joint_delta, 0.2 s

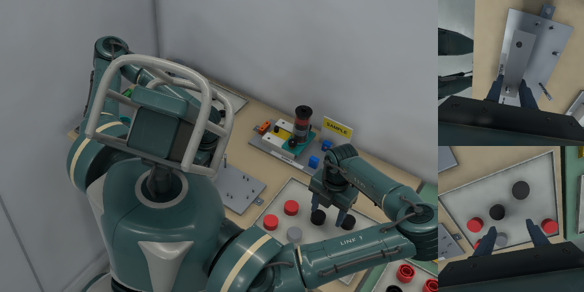R joints 115 40 -122 112 -77 69 -118, 418 -172 80, -1 0 -100, 3 -100 0, 62. L joints 104 48 -113 132 -92 74 -1, 325 166 52, 1 0 -100, 99 11 1, 32. Torso joints 372. Base. Camera -383 -516 1192, 51 46 -72, 68 -74 1

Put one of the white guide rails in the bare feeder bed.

L493498496498490496503491
